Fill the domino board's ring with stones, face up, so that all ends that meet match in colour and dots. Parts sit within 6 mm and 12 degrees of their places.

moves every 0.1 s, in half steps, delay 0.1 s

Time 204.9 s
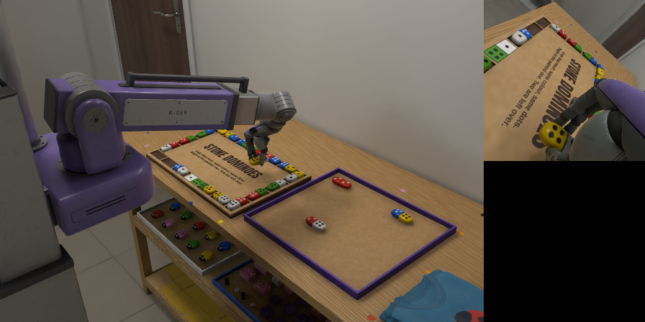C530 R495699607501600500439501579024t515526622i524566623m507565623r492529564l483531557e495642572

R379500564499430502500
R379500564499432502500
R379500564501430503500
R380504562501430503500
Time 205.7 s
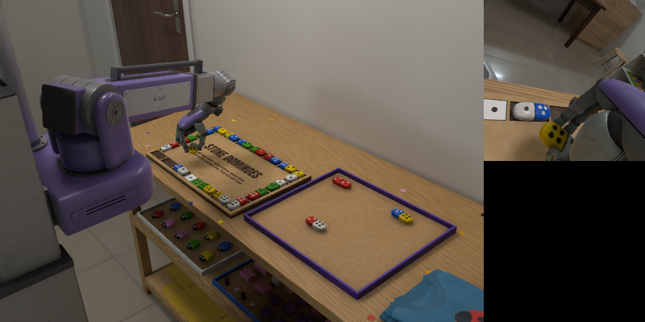C530 R448701632501600500400501496024t515526622i524566623m507565623r492529564l483531557e463644616

R386516559501436503500
R400512550499444502500t502513496
R422510539500456500500
R448508529502470501500
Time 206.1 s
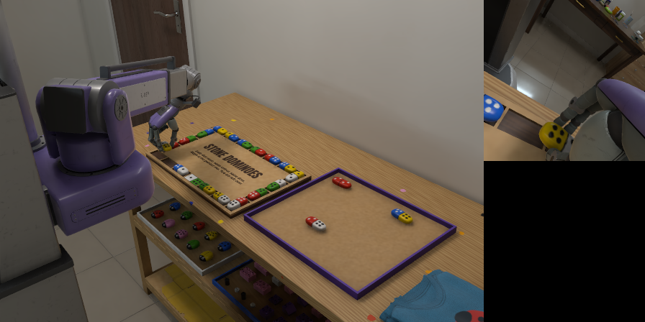C530 R422705645501600499414500449024t515526622i524566623m507565623r492529564l483531557e440647637

R472504514501484503500
R488500505501492503500
hold
hold
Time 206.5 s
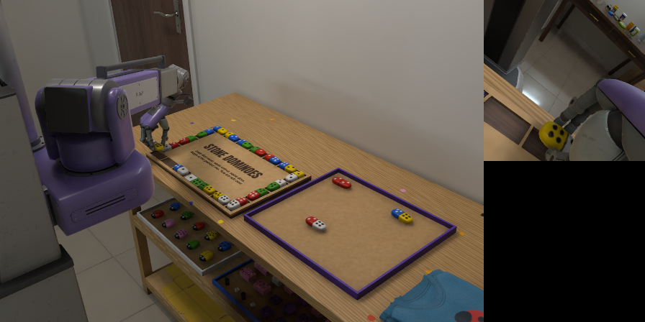C530 R417706648500600500421500439024t515526622i524566623m507565623r492529564l483531557e432649644

hold
hold
hold
R504498497
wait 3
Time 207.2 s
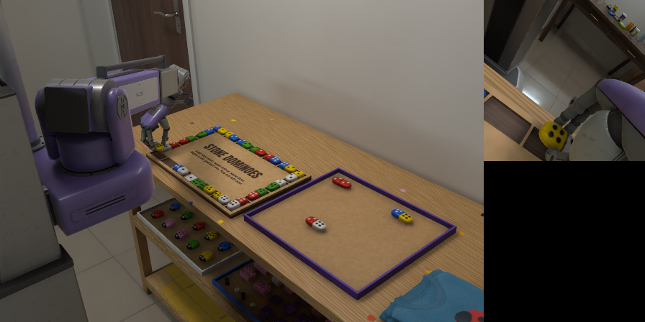C530 R417706648500600500420500439024t515526622i524566623m507565623r492529564l483531557e432649644

R498508499
R499518502500498500500
R499524502500496500500
R499524502
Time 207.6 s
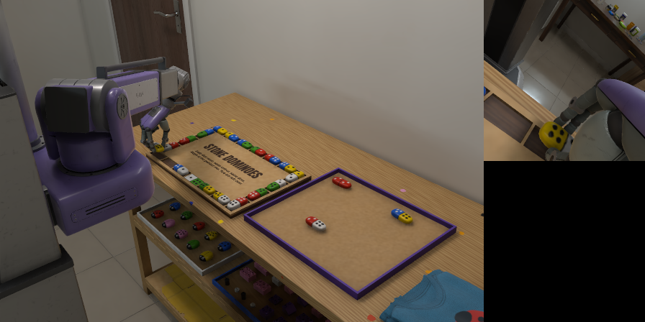C530 R417708649500600500421500439024t515526622i524566623m507565623r492529564l483531557e432650645

R498518499
R501510498
R501502498
hold
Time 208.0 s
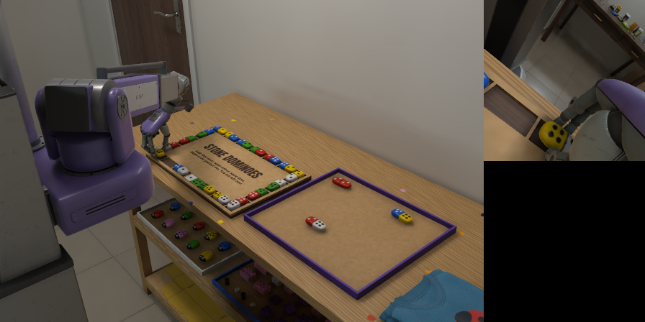C530 R417712649500600500422500438024t515526622i524566623m507565623r492529564l483531557e432654645

hold
R501498498t500506498i500497499m500496499r500500499
R502498496t501500500i500499500m500499500r500499500l501500500
Rt500499500i500501500m500501500r499500500l500500499
Rr500500499l499500500
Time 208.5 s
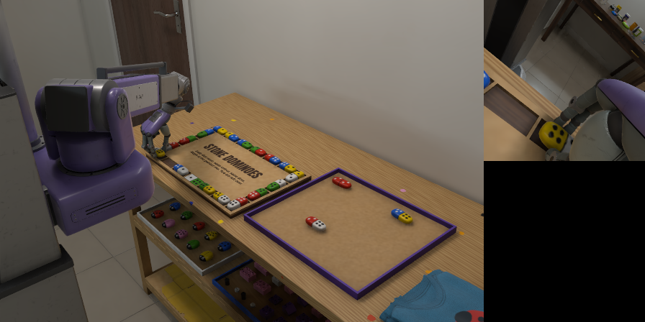C530 R417712649500600500422500438026t515525622i524566623m507566623r492529564l483531557e432654645

R501492498t500500499i500502500m500501500l500500501
R501482498t500499500m500502500l500500501
R508462493500504500500t500496500i500506500m500506500r500500503l500500502
R518446487500510500500t500493500i500508500m500510500r500499506l501499506
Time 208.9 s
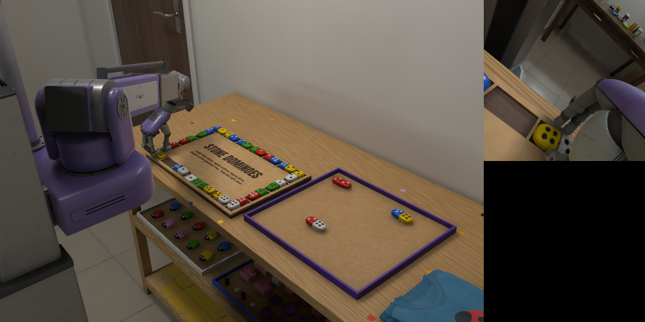C530 R417711649500600500422500438027t516525622i524568623m507566623r492529564l482531556e432653645

R539446474500522500500t500490500i500511500m500511500r499501509l501499508
R561460463500534500500t500490500i500510500m500511500l500501506
R587478449500546500500t500494500l500501504
R603492440500554500500r500501503
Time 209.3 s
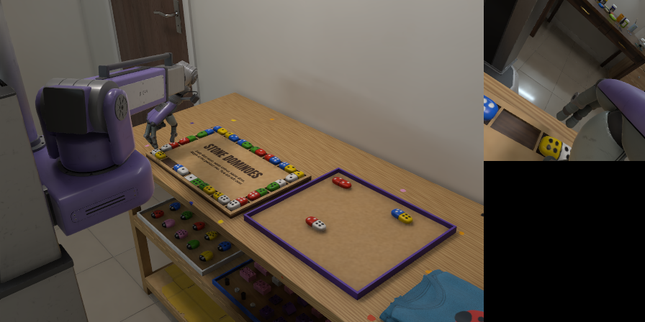C530 R423701645500600500415500447046t515517622i524577623m507577623r492529571l483530563e441644637

R614498432500560500500r500501503l500501502
R617498431499562497500r500501503l500501502
R618498430499562497500r500501503l500501505
R618500430498562499500
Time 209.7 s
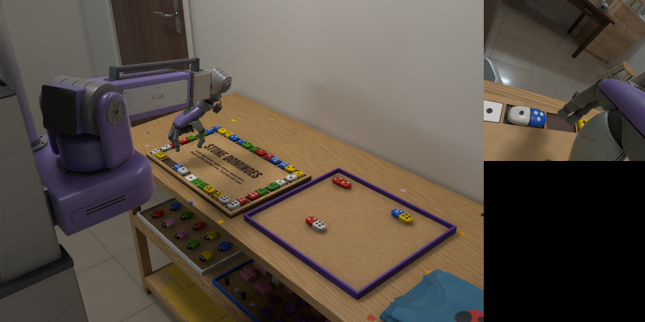C530 R448700631499600500400499491055t515513622i524582623m507583623r492531576l482532566e463643616

R618500430500562500500
R620498431499562497500
R617498431499562497500
R617500431499562497500
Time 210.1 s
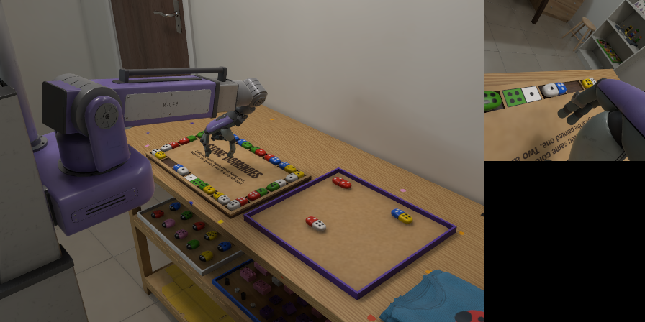C530 R472699617499600500407499536055t515513622i524582623m507583623r492531578l482532570e483643593

R618500430499564497500
R620500431499564497500
R620498431499564497500
R620498431498562499500
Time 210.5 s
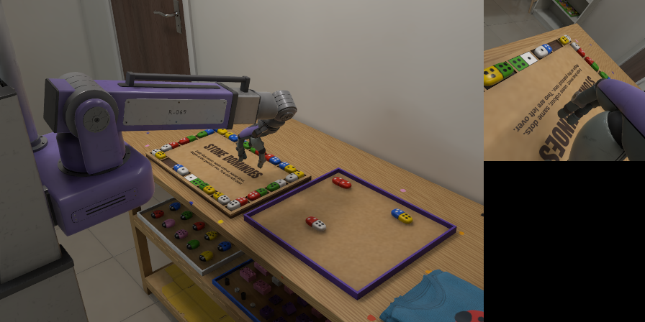C530 R497700603499600501432499574055t515513622i524582623m507583623r492531578l482532570e498643572

R619500432498562499500
R619500432499562497500
R620498431499564497500
R620498431499564497500
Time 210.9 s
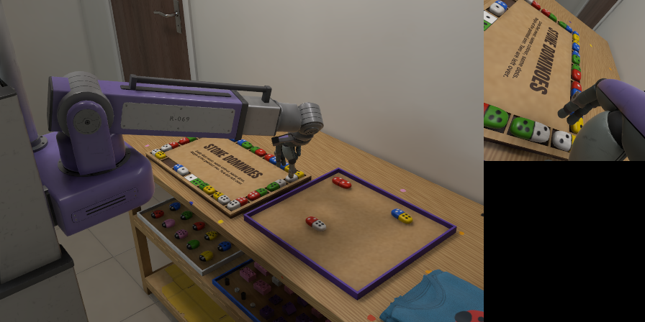C530 R522700588499600501472499596055t515513622i524582623m507583623r492531578l482532570e511643555

R619500432499564497500
R619504432499564497500
R620508431496564498500
R619510432496562498500
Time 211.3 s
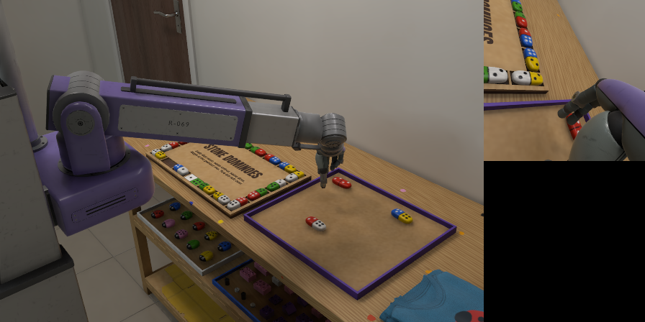C530 R546700574499600501518499598055t515513622i524582623m507583623r492531578l482532570e522644541

R618512434499562497500
R618516434499564497500
R614518437499562497500
R607516442499556497500
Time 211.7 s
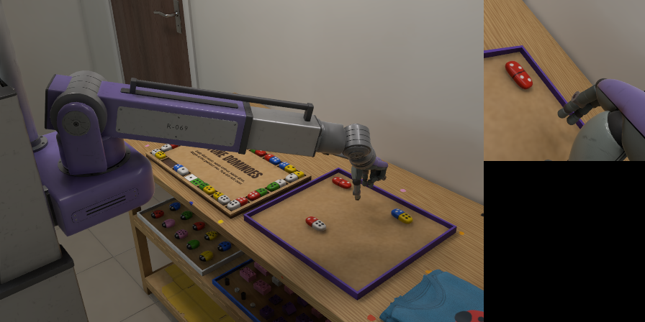C530 R568702561499600501555500584055t515513622i524582623m507583623r492531578l482532570e534646532

R588514452499546497500
R564510466496534498500
R538506480496522498500
R518502492
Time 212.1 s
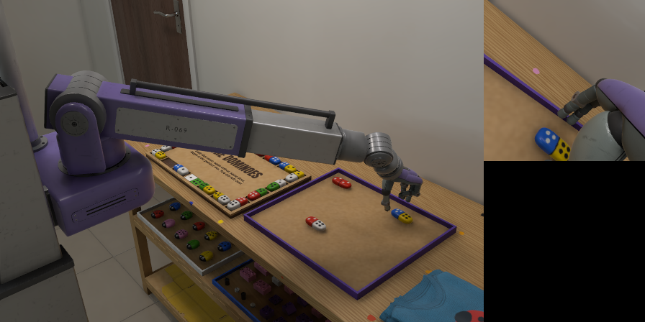C530 R589706549499600501583500556055t515513622i524582623m507583623r492531578l482532570e544649528

R505500498499504497500
R502500501
R500500500500500500500
hold
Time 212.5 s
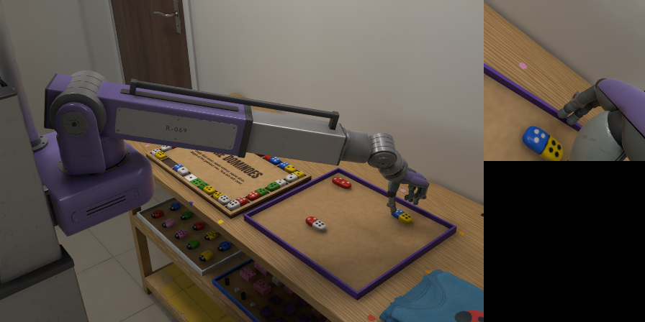C530 R592706548500600500586500551055t515513622i524582623m507583623r492531578l482532570e546650528

hold
R499508502t500503500i500497500m499496500
R499518502t500507500i500493500m499493500
R499528502t500510500i500490500m500490500
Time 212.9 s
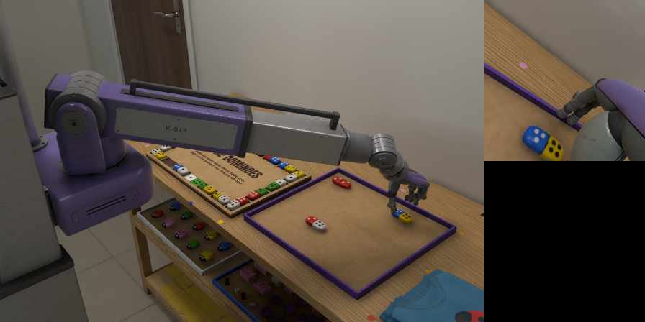C530 R592707548500600500586500552054t515513622i524582623m507582623r492531578l482532570e546650528

R499530502500498500500t500509500i500489500m500489500
R499528502t500506500i500489500m500489500
R497520501t500504500i500494500m500495500
R498510499t500505500i500495500m500495500
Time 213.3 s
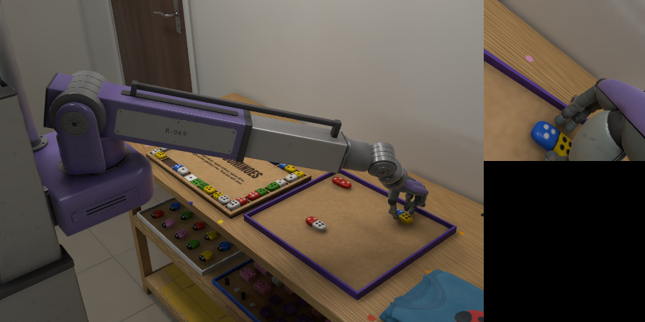C530 R592713548500600500585500552031t515523622i524569623m506569623r492531578l482532570e547656529

R498502499t499503500
Rt500501499m500498499
Rt500506498i499496499m500497498r500500498l500500499
Rt501511497i499494499m500495498r500499496l501499497
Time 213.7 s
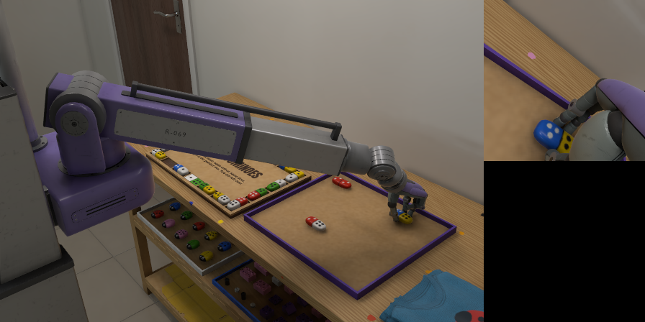C530 R592715548500600500585500552026t515525622i524566623m506566623r492531578l482532570e546657529

Rt501512497i499494498m500495498l501499496
Rt501512497i499493499m500494499r500499496l502499496
Rt501512497i499492498m500493498r500499496l502499496
Rr500499496l501500496
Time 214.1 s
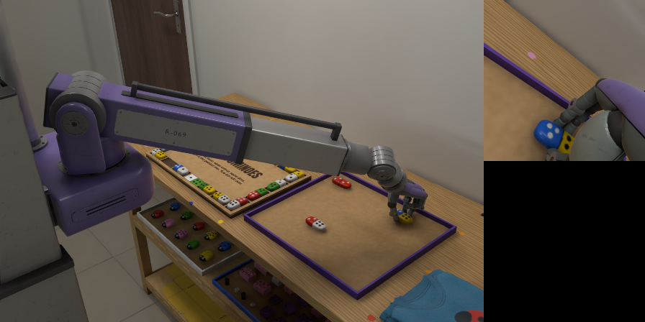C530 R592715548500600500585500552024t515526622i524565623m507565623r492530574l483531565e546657529

R497498501r500499496l501499496
Ri499493499m499494498r500499496l500500497
Rr500499496l500500497
Rr500499496
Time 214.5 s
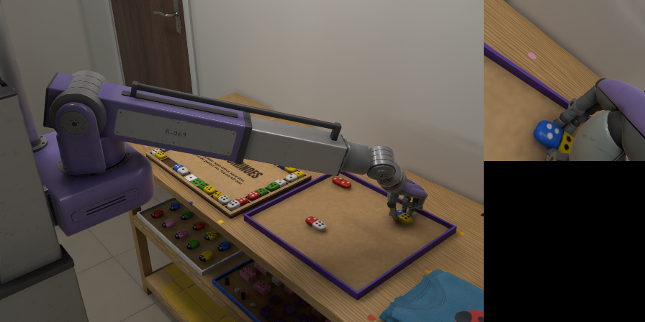C530 R592715548500600500585500552024t515525622i524564623m506565623r492529570l484530560e546657529

Rr500499496l500500498
hold
R498494499t502513497r500500497l500501499
R498488499
R495470502500498500500
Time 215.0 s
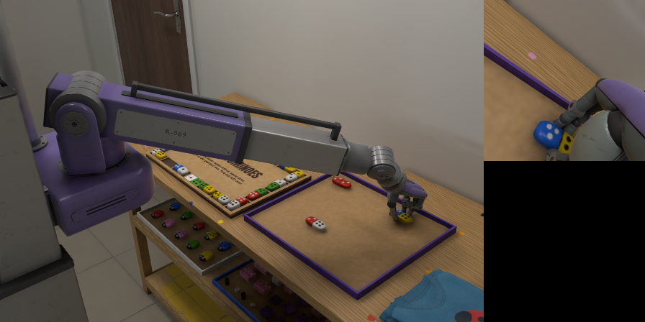C530 R592714548500600500585500552024t515525622i524564623m506565623r492528566l483530557e546657529

R487448507500494500500m500495498r500501498
R469436515500484500500
R447438526500472500500
R423454540500456500500
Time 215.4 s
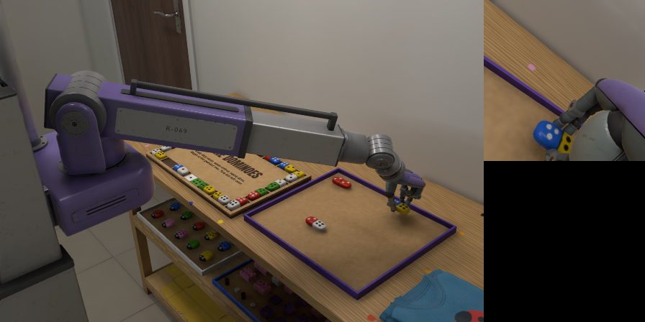C530 R589706550500600500582500557024t515525622i524564623m506564623r492529565l483531557e544649529

R401474553500444500500
R388490560500438500500
R380498562502432501500
R380500562502432501500
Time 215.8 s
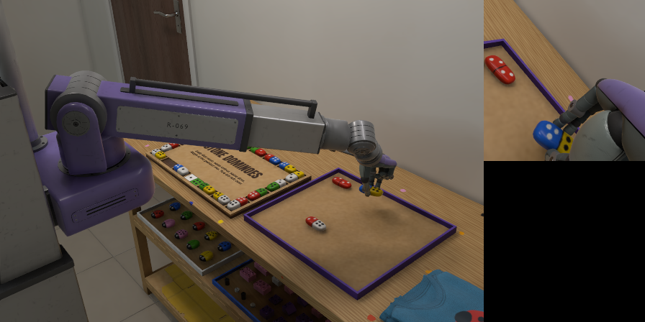C530 R570699560501600499556500583024t515525622i524564623m506564623r492529565l483531557e533643533

R377500563501430503500
R377500563501430503500
R379500564501432503500
R378500566501430503500
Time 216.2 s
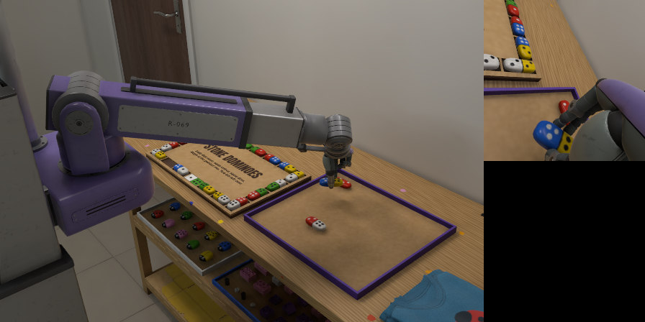C530 R548699571501600499517500599024t515525622i524564623m506564623r492529565l483531557e521643541

R379500564501430503500
R377500563501432503500
R377500563501432503500
R379500564501432503500
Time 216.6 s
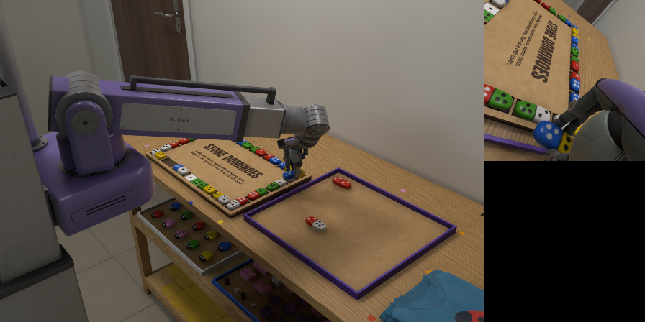C530 R523699585501600500468501595024t515525622i524564623m506564623r492529565l483531557e510642554

R380500562499432502500
R380500562499432502500
R380500562501432503500
R379500564501430503500
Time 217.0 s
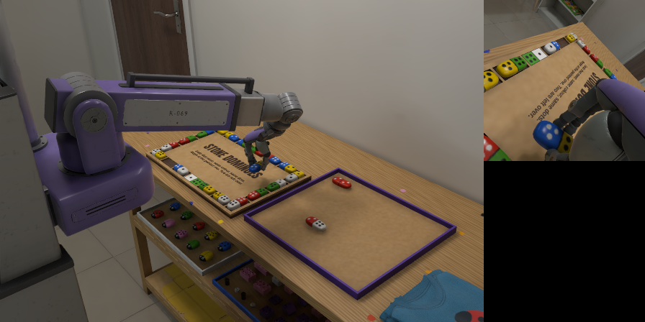C530 R495699599501600499423501564024t515525622i524564623m506564623r492529565l483531557e497642573

R380502562501432503500
R379504564501432503500
R382508563501432503500
R379512564501432503500
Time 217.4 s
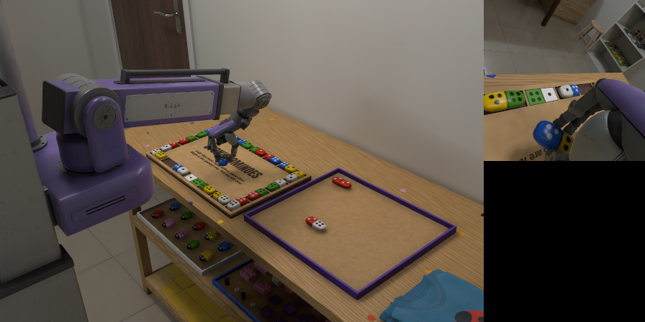C530 R470700613501600500402501520024t515525622i524564623m506564623r492529565l483531557e480643594

R380514562501434503500
R382514561502434501500
R389516558502436501500
R402514551499444502500
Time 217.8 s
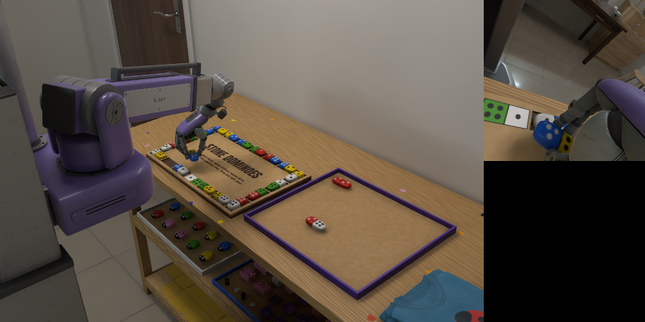C530 R445703626501600500404501472024t515525622i524563623m506564623r492529565l483531557e459645616

R423512540499456502500
R450508525501472503500
R473504513501484503500
R486500504
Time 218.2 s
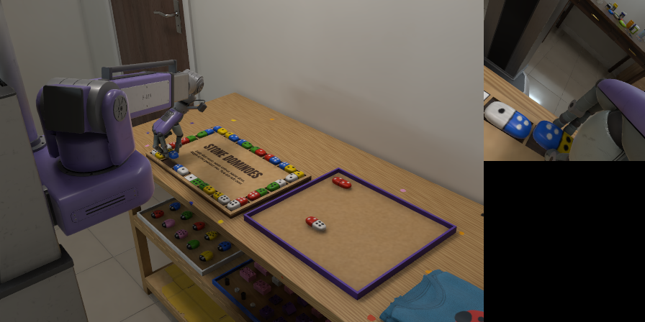C530 R428705635501600500418500442024t515525622i524563623m506564623r492529565l483531557e441648631

hold
Rt502514496i499494499m500496499r499500498
hold
hold
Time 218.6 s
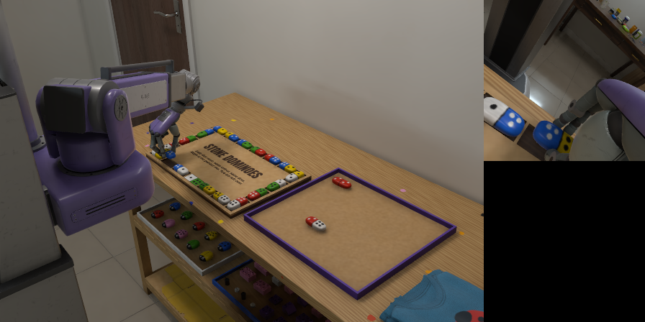C530 R426706636500600500420500440024t515525622i524564623m506564623r492529565l483531557e440648632

hold
hold
R503500499
hold
R502498496
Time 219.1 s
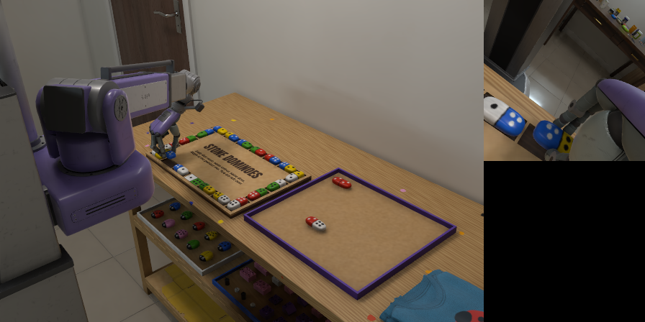C530 R427706636500600500420500440024t515525622i524564623m507565623r492529564l483531557e440648632

hold
hold
hold
R500508500501502498500
R500518500501504498500
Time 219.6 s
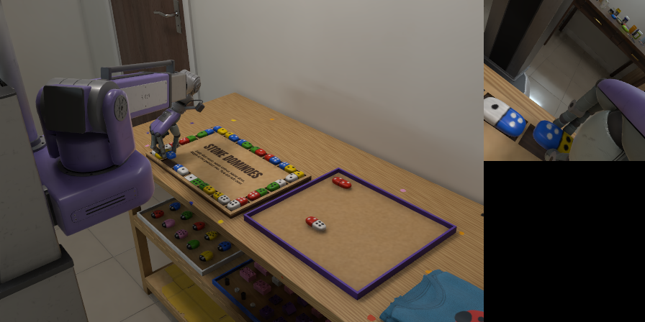C530 R427706636500600500420500440024t515525622i524564623m507565623r492529564l483531557e440648632

R498522499500504500500
R498522499
R500518500
R501510498
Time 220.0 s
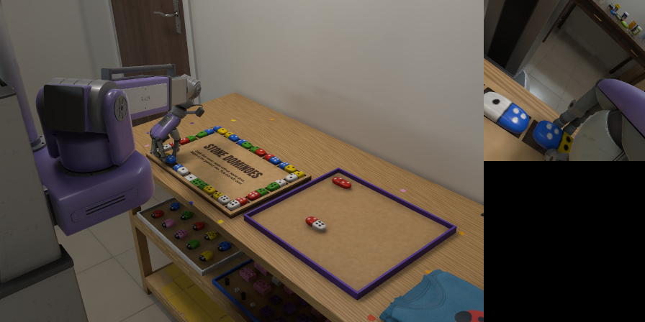C530 R426710636500600500419500442024t515525622i524564623m507565623r492529564l483531557e440652632

R501502498
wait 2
R501498498t501507498i499497499m500498499r500500499
R502498496t501500500i500501500m500501500r500500501l501500500
Rt500499500r499500500l499500500
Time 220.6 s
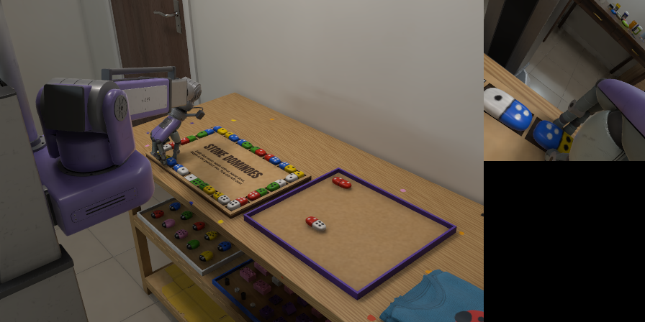C530 R427712636500600500419500442024t515525622i524564623m507565623r492529564l483531557e440654632

Rm500501500r500500499l499500500
R501492498t500499500i500501500m500501500r500500499l501500500
R501482498502502501500m500502500l501500500
R508458498502506501500t500496500i500506500m500506500r500500503l501500502
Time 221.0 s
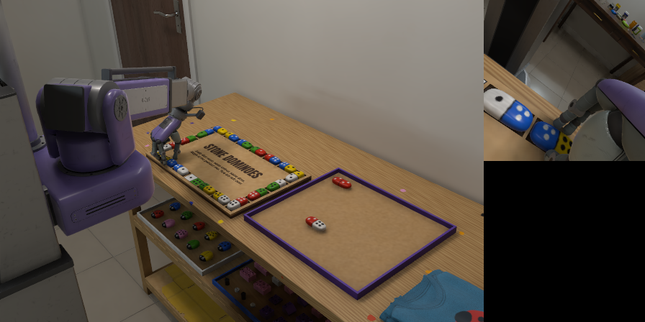C530 R427711636500600500419500442027t516524622i524565623m507566623r492529564l482531556e440653632

R522434496500510500500t500493500i500511500m500509500r500501507l500500507
R549418493500520500500t500491500i500513500m500511500r500501505l500500510
R574410490500530500500t500490500i500512500m500511500r500500503l500501510
R602406487500542500500r499501503l500501506
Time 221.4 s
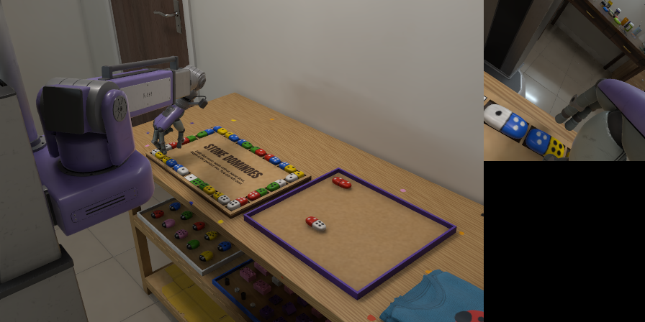C530 R430702635500600500416500446039t516519622i524573623m507573623r492529569l482531561e446643629

R622408484498550499500t499497500r499501503
R634412484498556499500t499501500r499501503l500501502
R639420482500558500500r500501503l501501502
R638444481500558500500r500501503l501501502
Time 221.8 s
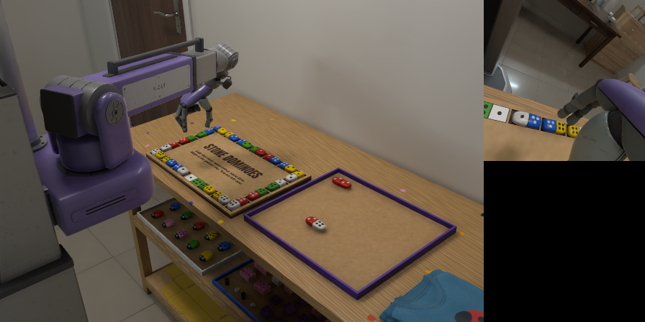C530 R456680633500600500402500481056t515512622i524582623m507582623r491530574l481532568e469627620

R639468482498558499500
R641486483499558497500r500500502l501500501
R638496481501558498500l501500501
R635498482501558498500
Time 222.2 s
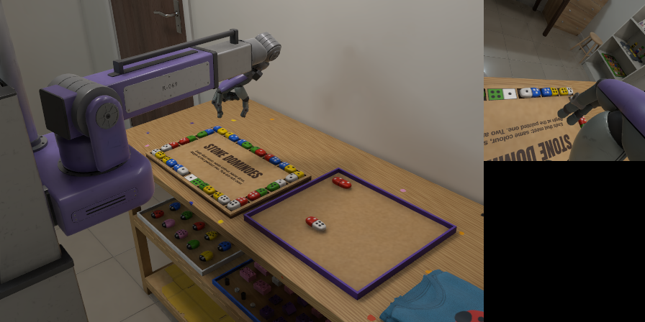C530 R484672630499600500402500522055t515513622i524582623m507582623r491531577l482532570e495621609

R625498484499552497500l500500501
R605500487499544497500
R578500490501534498500
R547500494501520498500
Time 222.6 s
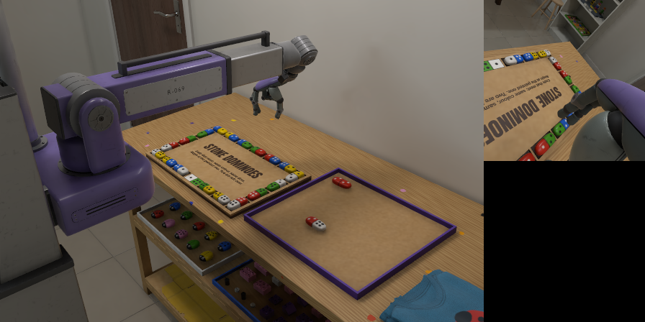C530 R507672627500600500415500553055t515513622i524582623m507582623r492531578l482532570e515620599

R522498496501510498500
R508498498
hold
hold
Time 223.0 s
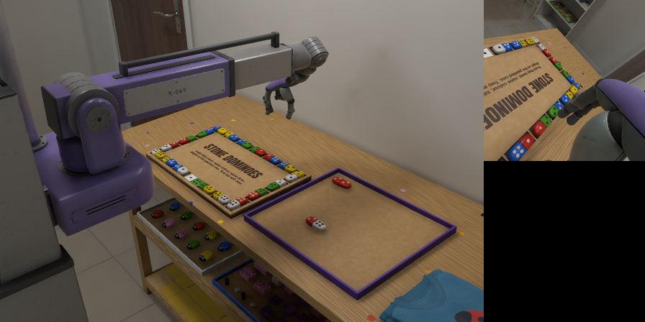C530 R516672626500600500423500564055t515513622i524582623m507582623r492531579l482532571e519620596

hold
hold
hold
R498498499
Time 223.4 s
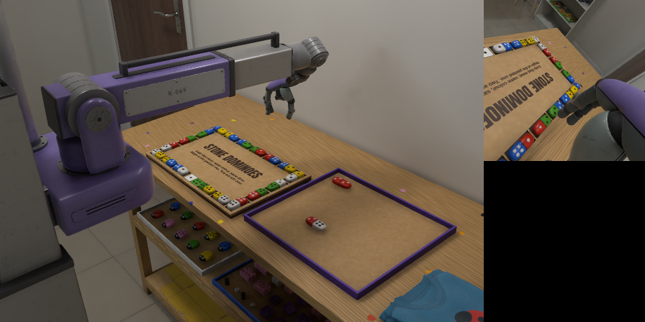C530 R516672626500600500423500564055t515513622i524582623m507582623r492531579l482532571e519620596

hold
hold
R499498497
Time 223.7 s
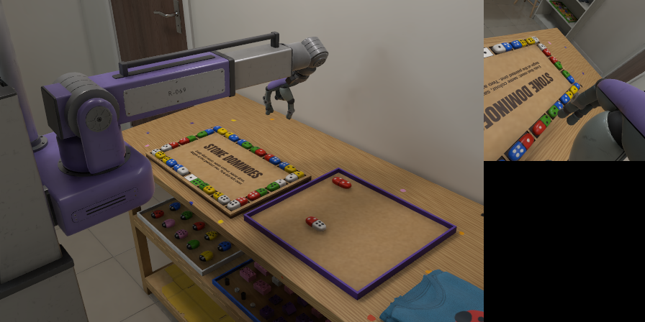C530 R516672626500600500423500564055t515513622i524582623m507582623r492531579l482532571e519620597

hold
hold
hold
hold
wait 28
done
